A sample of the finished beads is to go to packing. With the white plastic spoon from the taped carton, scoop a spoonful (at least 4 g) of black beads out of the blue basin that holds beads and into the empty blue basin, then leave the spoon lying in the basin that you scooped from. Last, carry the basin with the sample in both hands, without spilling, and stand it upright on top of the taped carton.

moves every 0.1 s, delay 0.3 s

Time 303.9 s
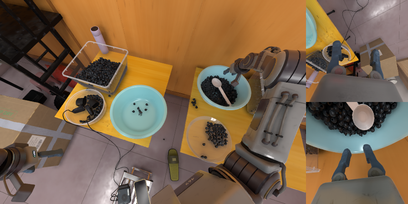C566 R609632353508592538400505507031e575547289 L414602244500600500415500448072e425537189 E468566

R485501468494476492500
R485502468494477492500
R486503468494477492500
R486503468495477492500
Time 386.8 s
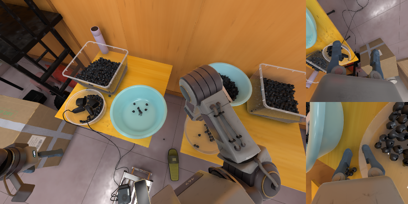C566 R582660310555575536515533407024e530562290 L414602244500600500415500448072e425537189 E468566

R504499506
R501497503
R499495499
R495489494
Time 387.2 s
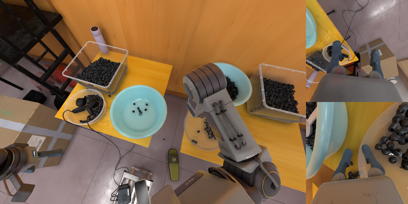C566 R584660313556575536515533407024e532562291 L414602244500600500415500448072e425537189 E468566

R492483490
R488476488
R487474487
R489477489
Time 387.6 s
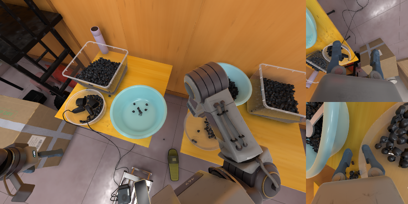C566 R583657312555575536515533407024e532559289 L414602244500600500415500448072e425537189 E468566

R492483491
R496490495
R498495498
hold
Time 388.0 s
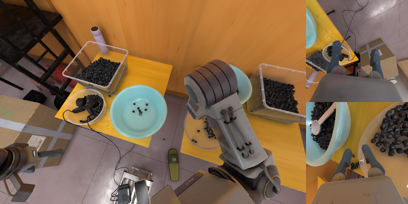C566 R579649308555575536515533407024e530551283 L414602244500600500415500448072e425537189 E468566

hold
hold
R498494500499502502500 L503502503500500499478
R495486500499504504500 L506504507501500498500
R491472499497508507500 L511508514502500497500
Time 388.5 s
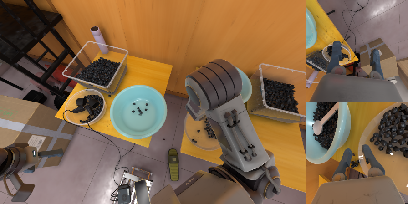C566 R579648307556575536515533407024e529550282 L414602244500600500415500448072e425537189 E468566

R487461500496512510500 L516511520503500496500
R482455502495515513500 L519514524503500495500
R478454505495517514500 L522515527504500494500
R473458510494518515500 L523516528504500494500
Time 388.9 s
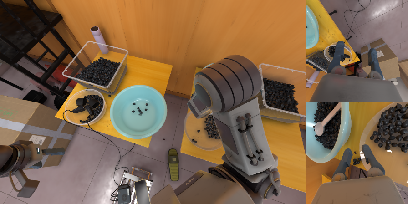C566 R576641307553579530506532405024e534540276 L417604248503600501415503448051e424538191 E468566

R468465514494518516500 L523516529505500493500
R464474521493518516500 L522516529505500493500
R461482526494519516500 L522516529505500493500
R458490530494519516500 L523516529504500494500
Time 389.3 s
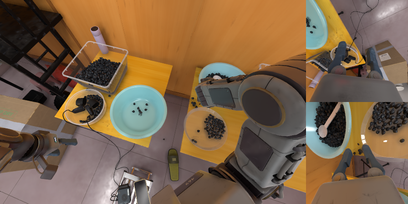C566 R568627309544588516483525405024e544529264 L424609256509599505415510448050e423541197 E468566

R456496531494519516500 L523516529504500494500
R456501529494519517500 L523516529504500494500
R456503526494519517500 L523516528505500493500
R457504521494519517500 L523516528505500493500
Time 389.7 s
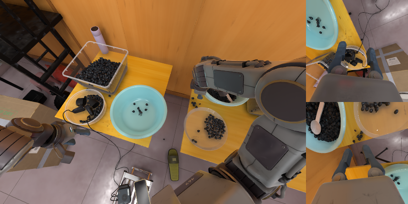C566 R555622318529596502460514409024e549530269 L431615266516598509416518448050e422545203 E468566

R458503517494519516500 L523516528505500493500
R459503512494519516500 L522515527504500494500
R460503509495519516500 L520514526504500494500
R460503505495519517500 L516511521
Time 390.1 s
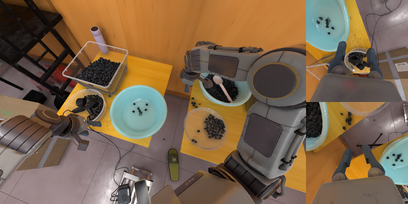C566 R541623326511599491440499420024e553535279 L439620275523596514418527450050e422550210 E468566

R461503503495519517526 L512509516503500496500
R462503500494518516500 L507505509
R465503498495517515500
R472502497495514512500
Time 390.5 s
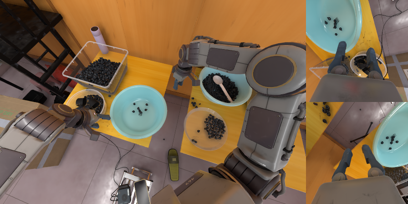C566 R528624328490598484427482434024e559540285 L445624282528594517420533451050e423554215 E468566

R480501498497511510500
R488501499
hold
hold
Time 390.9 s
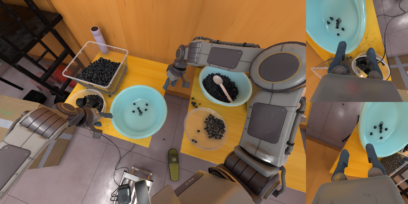C566 R518625327474595482420468449050e564544288 L446625283530594518420535451050e423554216 E468566

hold
hold
hold
R499504498 L501505500
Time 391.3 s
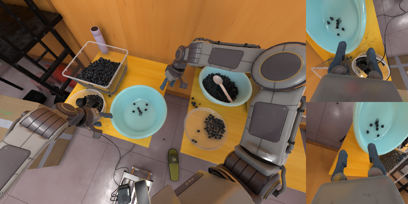C566 R516625327471594482420466451050e565544289 L446625283530594518420535451050e423554216 E468566

R497510496 L503510500
R493519493 L505520501
R490527491499500500500 L507528501
R488533489 L508534502
R487534489 L508535502500500501500
R488533489 L508533503e499520511
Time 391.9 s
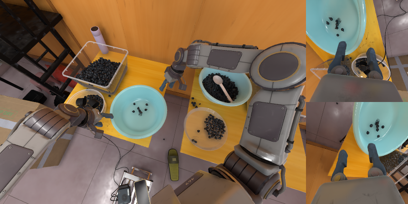C566 R515629326471594482420466451050e564546290 L447629284530594518420535451050e422557218 E468566

R489531491 L508530503
R491527493 L508527503
R493523495 L507523503
R495518496 L505517503
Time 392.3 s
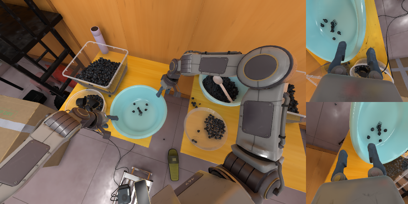C566 R511639322471594482420466451050e560551294 L449640284529594518420534451050e422563221 E468566

R496513497 L503512503
L502507501
hold
hold
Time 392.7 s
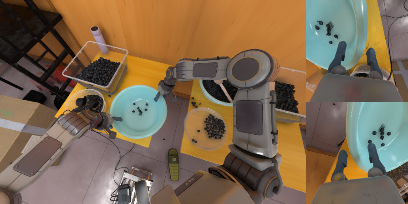C566 R515647320471594482419466452050e564555295 L457647286529594517419534452050e428567225 E468566

R500500500500500500460 L500500500500500500460
R500500500500500500460 L500500500500500500460
R500500500500500500460 L500500500500500500460
L500500500500500500460
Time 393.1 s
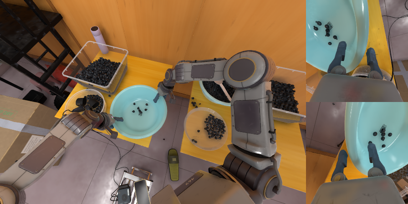C566 R514648320471594482420465452050e564555295 L458648286529594518419534452050e428567225 E468566

R500500500500500500460 L500500500500500500464
R500500500500500500462
hold
hold
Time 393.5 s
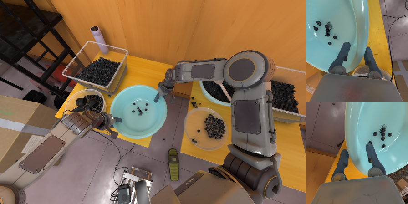C566 R514648320471594482420465452033e564555295 L458648286529594518419534452024e428567225 E468566

hold
hold
L501499500
R499497500 L501497500
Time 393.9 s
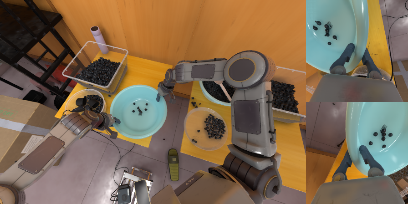C566 R515648320470594482420465452012e564555295 L457648286529594518420534451012e428567225 E468566

R500493501 L501493500
R499485501 L501485500
R499477501 L501477500
R499467501 L501466500
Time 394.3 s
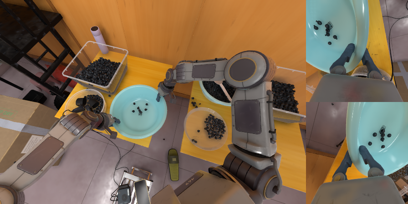C566 R515648320469593481421464451010e565555295 L457647286530594518420535451012e428567224 E468566

R500458501 L501458500
R500451501 L501450500
R500446501 L501446500
R499444501 L501444499
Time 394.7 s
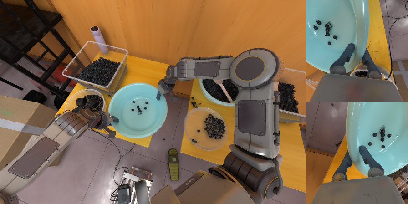C566 R514640320469593481421463451010e567550292 L457640286530594519420535451012e428562222 E468566

R499443501 L501443499
R499447501 L501447499
R500453500 L501453500
R500464501 L501464500
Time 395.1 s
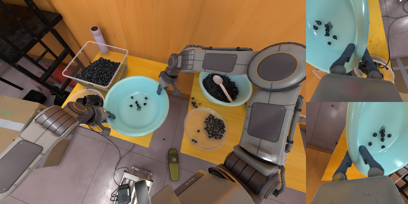C566 R514623320469593481421463451010e570542286 L457623286530594519420535451012e431553218 E468566

R500474501 L501474500
R500485501 L501485499
hold
hold
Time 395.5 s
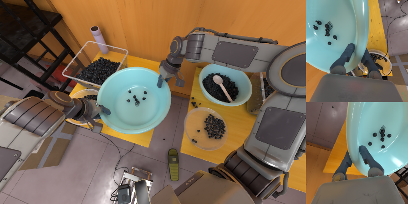C566 R515608320469593481421463451010e571537281 L457608286530594519420535451012e434546216 E468566

hold
hold
B501501500
B502504500
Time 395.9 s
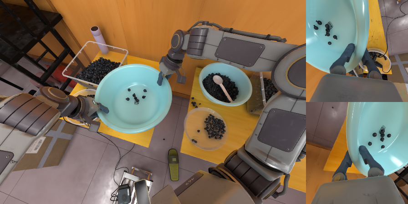C566 R515605320469593481421463451010e571537281 L457605286530594519420535451012e435546216 E468566

B504508500
B507513500
B510518500
R498500501 B513523500
B515527500
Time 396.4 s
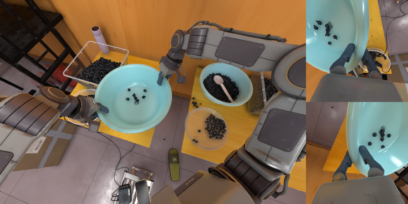C566 R513605320469593481421463451010e569537281 L456605286530593519421536451012e433546216 E468566

B517531500
B519535501
B521539501
B523542500
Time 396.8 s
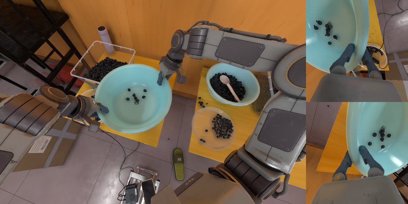C566 R507608321469593480422463449010e564540283 L450608286530593519421535449012e428548215 E468566

B525546500
B527549500
B529553501
B530556501
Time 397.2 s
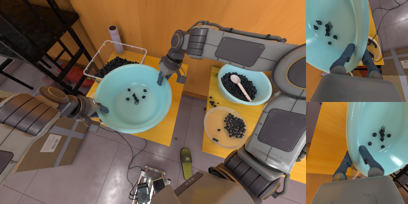C567 R505609316469593480422463450010e562541278 L448609282530593519421535450012e426549211 E468566

B532559501
B533561500
B534563500
B535564500
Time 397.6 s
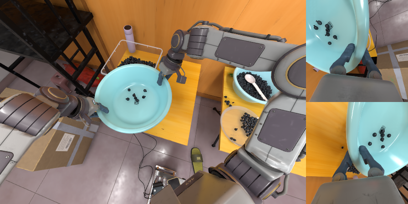C566 R502605320469593480422463449010e559536282 L445605285530594519422535449012e424545214 E468566

B536566501
B537568501
B538569501
B538569500
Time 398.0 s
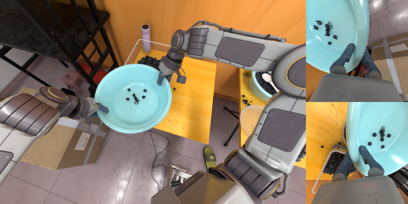C566 R501607321469593481421463451010e557538282 L443607287530593518420535451012e420547217 E468566

B538570500
L502500500 B538570501
B538570501
B538569501
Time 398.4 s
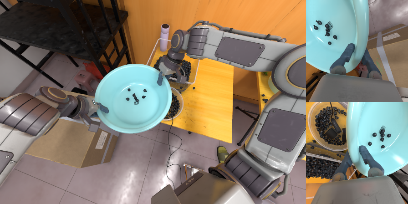C566 R501606319469593480421463450010e558538281 L444606285530593519421535450012e422547214 E468566

B537568500
B537567500
B536566501
B535564501
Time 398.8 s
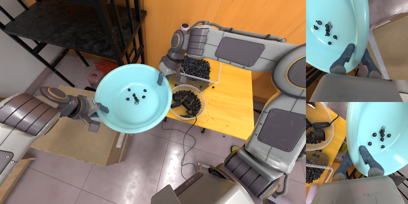C566 R502607323469593480421463450010e559539284 L445607289530594519421535450012e423548218 E468566

B533562501
B532560500
B531557500
B530554500
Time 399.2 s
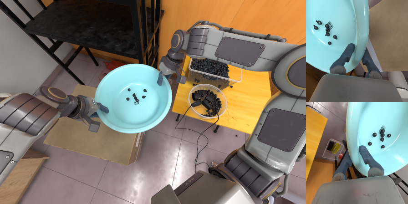C566 R501610320469593480422463450010e558541282 L444610286530594519421535450012e423550215 E468566

B528551501
B526548501
B524545501
B523541500
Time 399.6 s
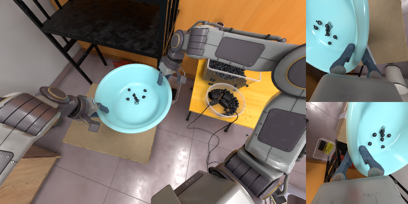C566 R503603320469593480422463450010e561534282 L447603286530594519421535450012e425543215 E468566

B521537500
B518533500
B515529500
B513524500
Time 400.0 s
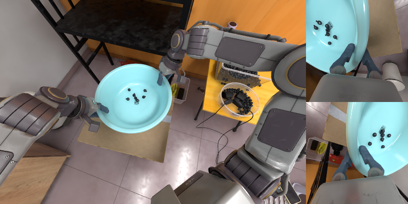C566 R506609317469593480421463450010e563541279 L449609283530594519421535450012e428550212 E468566

B511520500
B509516500
B506511500
B503506500
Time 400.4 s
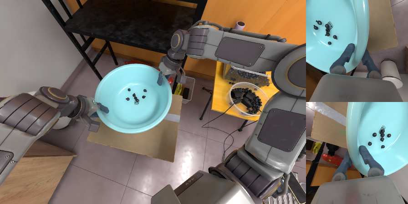C565 R508606322469593481421463451010e564538283 L451606288530594519420535451012e428546218 E468566

hold
hold
hold
hold
